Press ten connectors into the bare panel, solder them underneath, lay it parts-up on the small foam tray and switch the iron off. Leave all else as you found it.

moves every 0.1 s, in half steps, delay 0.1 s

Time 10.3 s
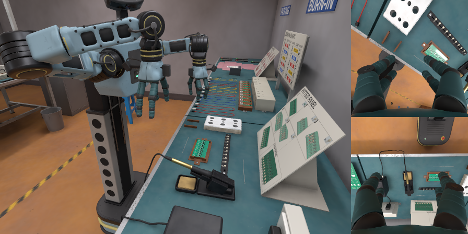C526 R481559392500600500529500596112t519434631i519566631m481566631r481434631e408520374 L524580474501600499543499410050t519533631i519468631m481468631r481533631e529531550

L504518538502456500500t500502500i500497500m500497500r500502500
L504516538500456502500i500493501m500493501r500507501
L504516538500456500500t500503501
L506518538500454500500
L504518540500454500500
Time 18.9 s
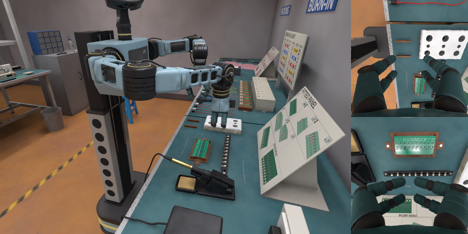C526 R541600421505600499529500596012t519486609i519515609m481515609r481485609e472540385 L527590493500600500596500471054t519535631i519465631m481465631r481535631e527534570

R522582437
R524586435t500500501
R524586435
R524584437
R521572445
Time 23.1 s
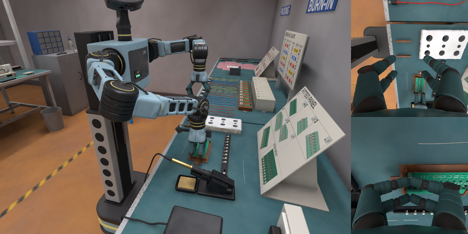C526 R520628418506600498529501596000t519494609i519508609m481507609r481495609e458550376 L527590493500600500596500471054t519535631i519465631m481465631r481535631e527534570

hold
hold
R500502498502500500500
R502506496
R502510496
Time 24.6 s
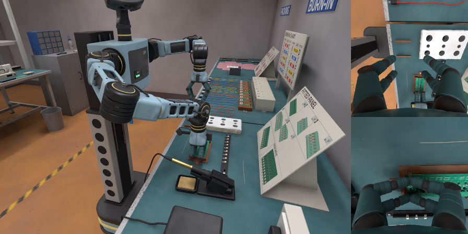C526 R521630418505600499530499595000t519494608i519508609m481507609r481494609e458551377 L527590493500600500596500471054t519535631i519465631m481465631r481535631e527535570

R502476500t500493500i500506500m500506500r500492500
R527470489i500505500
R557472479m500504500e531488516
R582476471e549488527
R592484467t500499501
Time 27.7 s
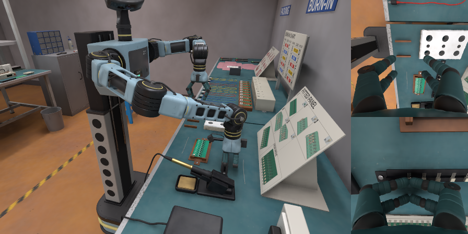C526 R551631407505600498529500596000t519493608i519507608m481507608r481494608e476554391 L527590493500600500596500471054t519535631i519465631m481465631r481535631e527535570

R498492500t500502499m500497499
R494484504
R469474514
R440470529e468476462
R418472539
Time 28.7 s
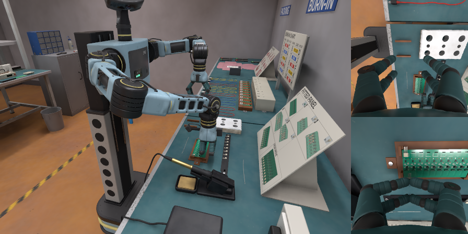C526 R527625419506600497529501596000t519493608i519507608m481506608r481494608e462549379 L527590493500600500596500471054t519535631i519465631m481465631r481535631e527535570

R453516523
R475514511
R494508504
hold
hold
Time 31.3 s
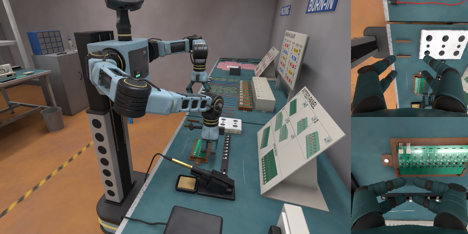C526 R537624417504600498530500595010t519487609i519514609m481513609r481487609e470550384 L527590493500600500596500471054t519535631i519465631m481465631r481535631e527534570

R581518479
R569518482
R543512488
R518506495
hold
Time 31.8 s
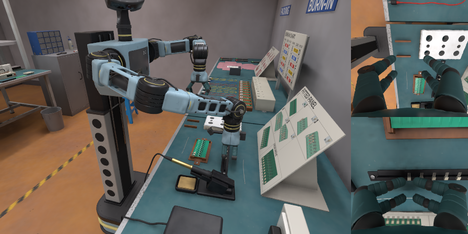C526 R552627413504600499530500595011t519487609i519514609m481514609r481486609e479552393 L527590493500600500596500471054t519535631i519465631m481465631r481535631e527535570

hold
hold
R500508500
R500516500
R500518500
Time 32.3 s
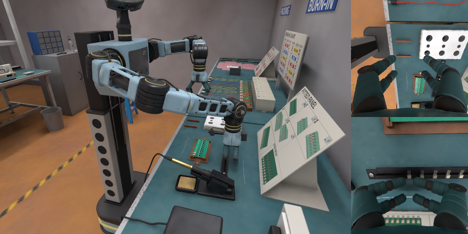C526 R553628413505600498530500595011t519487609i519514609m481514609r481486609e479553393 L527590493500600500596500471054t519535631i519465631m481465631r481535631e527535570

R498514500
hold
hold
hold
Rt500504500i500495500m500495500r500505500
hold
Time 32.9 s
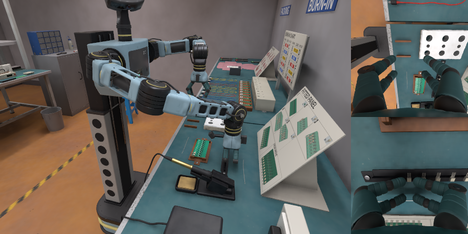C526 R553631413505600498530500595011t519487609i519514609m481513609r481486609e479554394 L527590493500600500596500471054t519535631i519465631m481465631r481535631e527535570

Rt500505500r500505500
Rt500505500i500495500m500495500r500505500
Rt500505500i500495500m500495500r500505500
Rt500499500i500499500m500499500r500501500
Rt500500499i500498498m500499498r500501498
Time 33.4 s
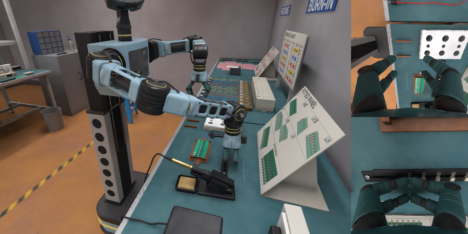C526 R553630413505600498530500595000t519493609i519507609m481507609r481493609e479553394 L527590493500600500596500471054t519535631i519465631m481465631r481535631e527535570

R498502500t500503498i500496497m500496497r500504497
hold
hold
R498496500
R498490500
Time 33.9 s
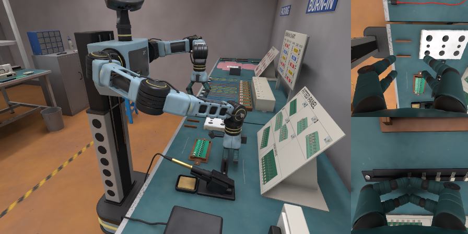C526 R553630413505600498530500595000t519493609i519507609m481506608r481494608e479553394 L527590493500600500596500471054t519535631i519465631m481465631r481535631e527535570

R482480507
R453470517
R426470528
R410472535e451478449
R404484537e452482455
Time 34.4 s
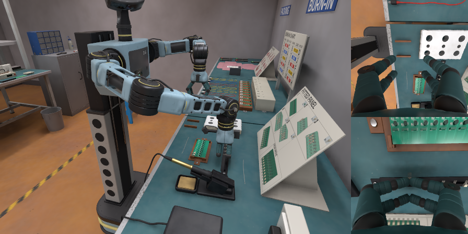C526 R542625417506600498530500595000t519493609i519507609m481506608r481494608e472550386 L527590493500600500596500471054t519535631i519465631m481465631r481535631e527535570

R400498538
R406508537
R416514533
R439516525
R465516514
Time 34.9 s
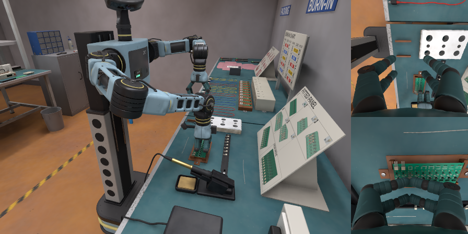C526 R523627424506600498530500595000t519493609i519507609m481506608r481494608e463549379 L527590493500600500596500471054t519535631i519465631m481465631r481535631e527535570

R486512505
hold
hold
hold
R502500500
R506504500
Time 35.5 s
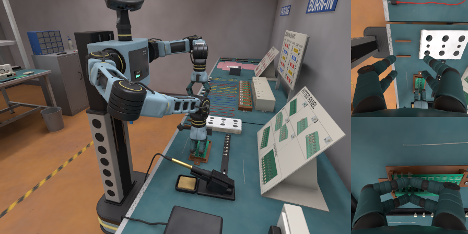C526 R522628424505600498530500595000t519494609i519507609m481506608r481494608e463550379 L527590493500600500596500471054t519535631i519465631m481465631r481535631e527535570

R504508500
R502512500
R500514500
R498516500
R498516500
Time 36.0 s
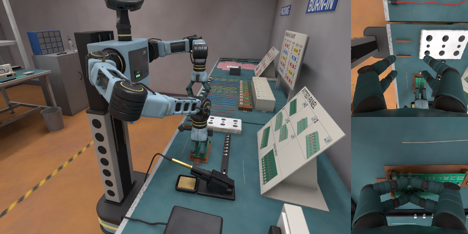C526 R523630424505600498530500595000t519493608i519507608m481506608r481494608e463551380 L527590493500600500596500471054t519535631i519465631m481465631r481535631e527535570

hold
R500508500 L500500500
R500502500t500502500i500497499m500498498r500503498
R500498500500500498500t500501500i500499499m500499499r500501499
R500496502t500499500i500501500m500501500r500499500
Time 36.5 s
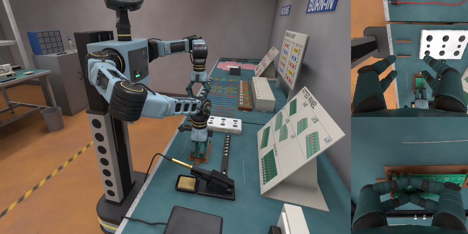C526 R523630424505600498530500596000t519493608i519508608m481506608r481494608e463551380 L527590493500600500596500471054t519535631i519465631m481465631r481535631e527535570

R500486502t500496500i500503500m500503500r500497500
R504476500t500494500i500506500m500505500r500495500
R528470496m500506500r500494500
R559470489t500496501i500503501e535486522
R583476485
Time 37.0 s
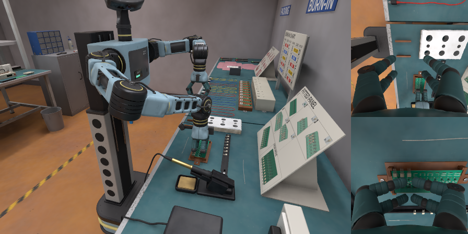C526 R526626424506600499530500596009t519488608i519513608m481512608r481488609e465549381 L527590493500600500596500471054t519535631i519465631m481465631r481535631e527534570

R595484483i500501501
R599498484
R597510485
R585518487
R569520488
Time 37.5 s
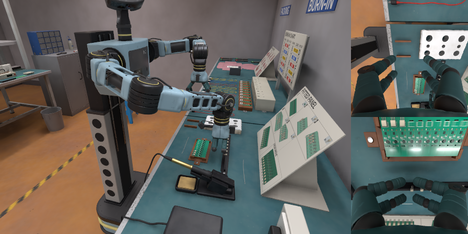C526 R547625420504600499530500596011t519486608i519514609m481513609r481486609e478551392 L527590493500600500596500471054t519535631i519465631m481465631r481535631e527534570

R542514492
hold
hold
hold
hold
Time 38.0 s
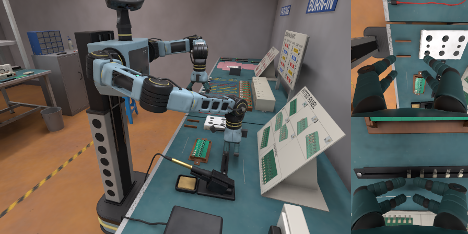C526 R555627419505600499530500595011t519486609i519514609m481513609r481486609e481553396 L527590493500600500596500471054t519535631i519465631m481465631r481535631e527534570

R500508500
R500518500
R498520502
R498514500
hold
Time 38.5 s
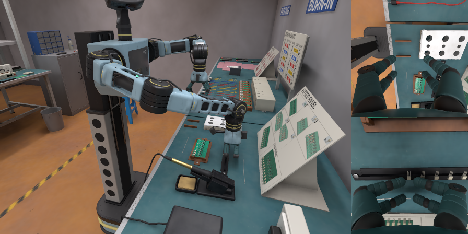C526 R555630419505600498530500596011t519486608i519514609m481513609r481486609e481554397 L527590493500600500596500471054t519535631i519465631m481465631r481535631e527534570

hold
hold
Rt500504500i500495500m500496500r500505500
hold
Rt500504500m500496500
Rt500504500i500495500m500496500r500505500
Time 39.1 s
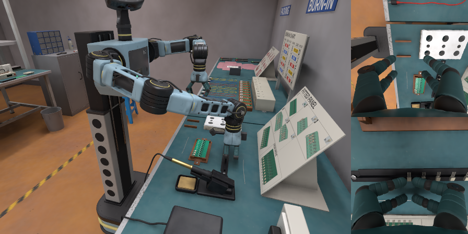C526 R555631419505600498530500596004t519489609i519510609m481510609r481490609e481554397 L527590493500600500596500471054t519535631i519465631m481465631r481535631e527534570

Rt500504500i500495500m500496500r500505500
Ri500498500m500496500
Rt500500499m500499500r500500499
Rt500501499i500498498m500498498r500502498
Rt500503499i500496498m500496497r500504497
Rt500503499i500496498
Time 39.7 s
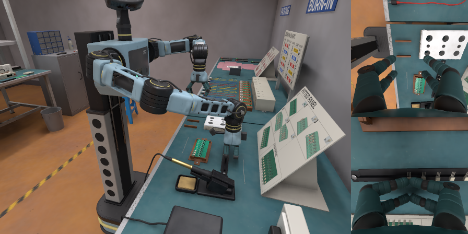C526 R555631419505600498530500596000t519493608i519507609m481507608r481494608e481554397 L527590493500600500596500471054t519535631i519465631m481465631r481535631e527534570

R498496502
R498490502
R482480505e491484483
R451470513e478478463
R423468522e461472446
R406472527
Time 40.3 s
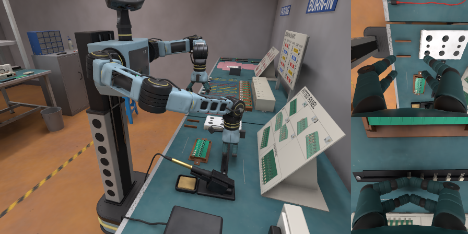C526 R550627420506600498530500596000t519493609i519507609m481507608r481494608e477551391 L527590493500600500596500471054t519535631i519465631m481465631r481535631e527534570

R400484526
R398498528
R402508527
R414514525
R437514518
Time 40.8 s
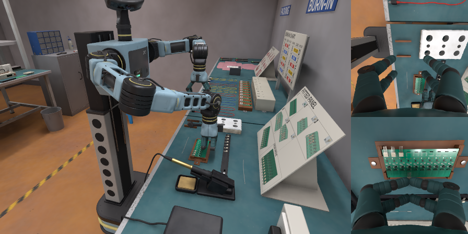C526 R529625426507600498530500595000t519493609i519507609m481507608r481494608e466549381 L527590493500600500596500471054t519535631i519465631m481465631r481535631e527535570

R463516510
R486512505
R496506502
hold
hold
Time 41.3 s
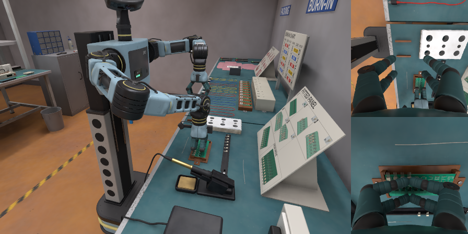C526 R523628428506600498530500595000t519493609i519507609m481507608r481494608e465550380 L527590493500600500596500471054t519535631i519465631m481465631r481535631e527535570

R502502500
R504506500500498502500
R504510500
R502510500498500500500
R500512500
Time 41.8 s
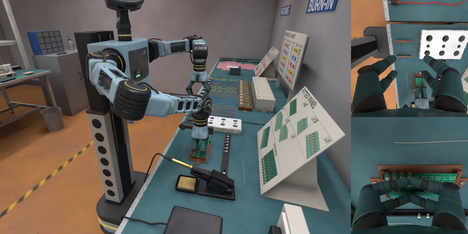C526 R524630428505600498529500596000t519493609i519507609m481507608r481494608e466551381 L527590493500600500596500471054t519535631i519465631m481465631r481535631e527534570

R498516500
R498516500500500500500
hold
R498508500
R498502500t500502500i500497498m500498498r500503498
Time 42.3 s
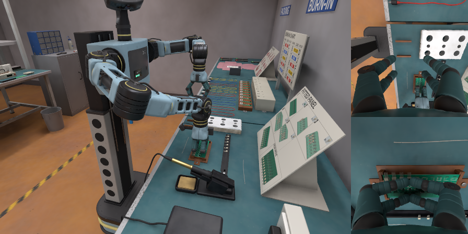C526 R524630428504600498529501596000t519493607i519507608m481507608r481494608e466551381 L527590493500600500596500471054t519535631i519465631m481465631r481535631e527535570

R498498500t500501500i500499499m500499499r500501499
R498496500t500499500i500501500m500501500r500499500
R498486502t500496500i500503500m500503500r500496500
R504476502t500494500i500506500m500505500r500495500
R530470500m500506500r500494500e519482511
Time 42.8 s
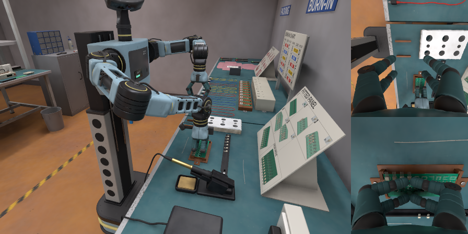C526 R524628428505600498529501596004t519490608i519510608m481509608r481491609e466551381 L527590493500600500596500471054t519535631i519465631m481465631r481535631e527535570

R560470495t500497501r500495500
R587476493i500502500
R599484492t500499501i500501501
R601498492
R597510491
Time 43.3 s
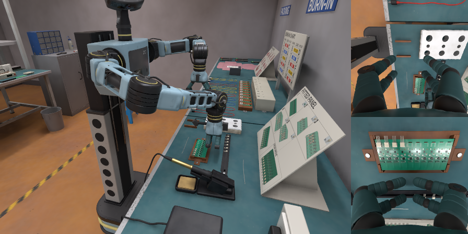C526 R542624426504600498529501596011t519486609i519514609m481514609r481486609e476550389 L527590493500600500596500471054t519535631i519465631m481465631r481535631e527534570

R587518493
R570520494
R544514496
hold
hold
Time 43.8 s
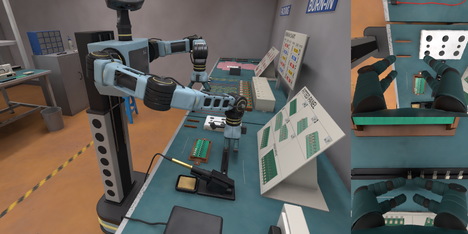C526 R556627425504600498529501596011t519486609i519514609m481514609r481486609e484553401 L527590493500600500596500471054t519535631i519465631m481465631r481535631e527534570

R498500500
hold
R498502500
R498508500
R498516500500500498500
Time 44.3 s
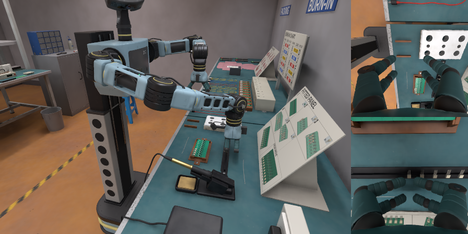C526 R556628425505600498529501596011t519486609i519514609m481514609r481486609e484553401 L527590493500600500596500471054t519535631i519465631m481465631r481535631e527534570

R498518500
R498514500
hold
hold
hold
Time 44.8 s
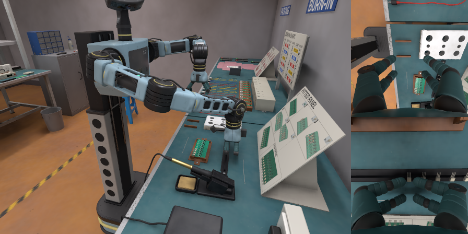C526 R557631425506600498529500596011t519486609i519514609m481514609r481486609e484555401 L527590493500600500596500471054t519535631i519465631m481465631r481535631e527534570

Rt500505500i500495500m500495500r500505500
hold
hold
Rt500505500i500495500m500495500r500505500
R498500500m500495500r500505500
Rt500499500i500501500
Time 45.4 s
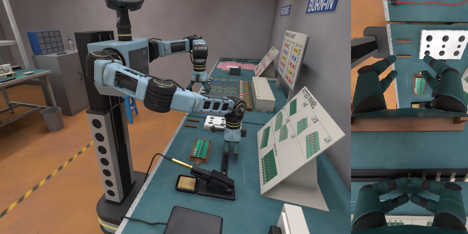C526 R557631425505600498529500596000t519493609i519508609m481507609r481493609e484555401 L527590493500600500596500471054t519535631i519465631m481465631r481535631e527534570

Rt500501499i500498498m500499499r500501499
Rt500502498i500496497m500498497r500502497
hold
Ri500496498m500497498r500503498
R498496500t500502499i500497499
R498490500
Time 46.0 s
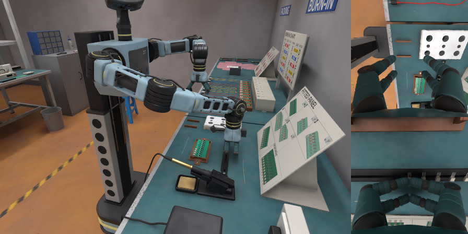C526 R557631425505600498529500596000t519493608i519507608m481506608r481494608e484555401 L527590493500600500596500471054t519535631i519465631m481465631r481535631e527534570

R482480503
R451470509e478476459
R421468516
R403472519
R397484520
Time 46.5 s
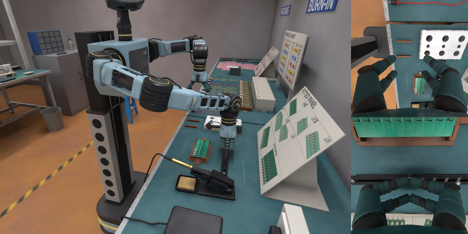C526 R548626426506600498529500596000t519493608i519507608m481506608r481494608e478550391 L527590493500600500596500471054t519535631i519465631m481465631r481535631e527534570

R395498520
R401508518
R413514517e466496470
R435516514e475502481
R461516508e488502491
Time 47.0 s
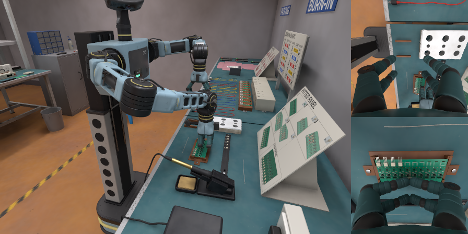C526 R527626430507600498529500596000t519493608i519507608m481506608r481494608e468550382 L527590493500600500596500471054t519535631i519465631m481465631r481535631e527535570

R484512503
hold
hold
hold
Rt500502499i500497498
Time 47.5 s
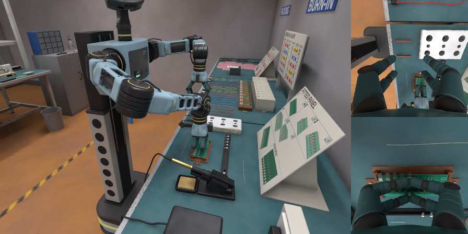C526 R524628431506600498529500596000t519493608i519507608m481506608r481494608e468550382 L527590493500600500596500471054t519535631i519465631m481465631r481535631e527535570

hold
R500500500
R504502500
R504504500502502500500
R502508500
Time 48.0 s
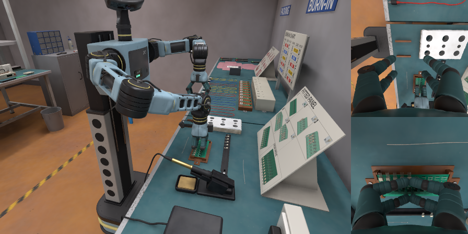C526 R524629431506600498529500596000t519493608i519507608m481506608r481494608e468550382 L527590493500600500596500471054t519535631i519465631m481465631r481535631e527535570

R500512500
R498516502r500503498
R498516502
hold
R498510502
